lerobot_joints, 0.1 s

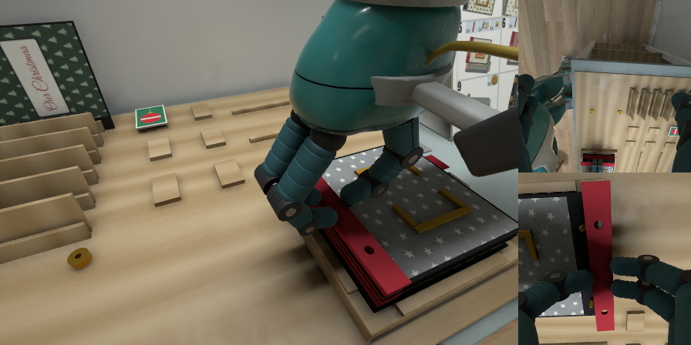R joints 66 55 -65 136 74 -93 2, 287 -137 83, 0 1 -100, 0 100 1, 14, tips 0 -18 129, 12 13 131, -12 13 131. L joints 110 106 -71 126 -59 102 47, 289 343 354, 1 0 -100, 100 0 1, 126, tips 0 75 145, 12 -74 147, -12 -74 147. Torso joints 482. Base. Head -22 42. Camera 186 -31 244, 69 -28 -67, -37 -93 0
{"right_j1.pos": 65.8, "right_j2.pos": 54.9, "right_j3.pos": -64.8, "right_j4.pos": 136.1, "right_j5.pos": 74.1, "right_j6.pos": -93.0, "right_j7.pos": 2.5, "right_grip.pos": 11, "right_thumb_x.pos": 0.0, "right_thumb_y.pos": -18.2, "right_thumb_z.pos": 129.4, "right_index_x.pos": 11.5, "right_index_y.pos": 12.8, "right_index_z.pos": 131.1, "right_middle_x.pos": -11.5, "right_middle_y.pos": 12.8, "right_middle_z.pos": 131.1, "left_j1.pos": 110.0, "left_j2.pos": 106.1, "left_j3.pos": -71.5, "left_j4.pos": 125.6, "left_j5.pos": -58.6, "left_j6.pos": 102.0, "left_j7.pos": 47.4, "left_grip.pos": 100, "left_thumb_x.pos": 0.0, "left_thumb_y.pos": 75.1, "left_thumb_z.pos": 145.4, "left_index_x.pos": 11.5, "left_index_y.pos": -74.0, "left_index_z.pos": 146.6, "left_middle_x.pos": -11.5, "left_middle_y.pos": -74.0, "left_middle_z.pos": 146.5, "t1.pos": 482.3, "forward.pos": 0.0, "left.pos": 0.0, "turn_left.pos": 0.0, "pan.pos": -22.0, "tilt.pos": 42.1}

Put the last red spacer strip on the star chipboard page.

{"right_j1.pos": 65.5, "right_j2.pos": 56.0, "right_j3.pos": -64.5, "right_j4.pos": 136.0, "right_j5.pos": 74.3, "right_j6.pos": -92.6, "right_j7.pos": 1.4, "right_grip.pos": 0, "right_thumb_x.pos": 0.0, "right_thumb_y.pos": -14.6, "right_thumb_z.pos": 127.5, "right_index_x.pos": 11.5, "right_index_y.pos": 9.1, "right_index_z.pos": 129.5, "right_middle_x.pos": -11.5, "right_middle_y.pos": 9.0, "right_middle_z.pos": 129.4, "left_j1.pos": 110.0, "left_j2.pos": 106.1, "left_j3.pos": -71.5, "left_j4.pos": 125.5, "left_j5.pos": -58.6, "left_j6.pos": 102.0, "left_j7.pos": 47.4, "left_grip.pos": 100, "left_thumb_x.pos": 0.0, "left_thumb_y.pos": 75.1, "left_thumb_z.pos": 145.4, "left_index_x.pos": 11.5, "left_index_y.pos": -74.0, "left_index_z.pos": 146.5, "left_middle_x.pos": -11.5, "left_middle_y.pos": -74.0, "left_middle_z.pos": 146.5, "t1.pos": 482.3, "forward.pos": -0.1, "left.pos": 0.0, "turn_left.pos": 0.0, "pan.pos": -21.9, "tilt.pos": 42.0}
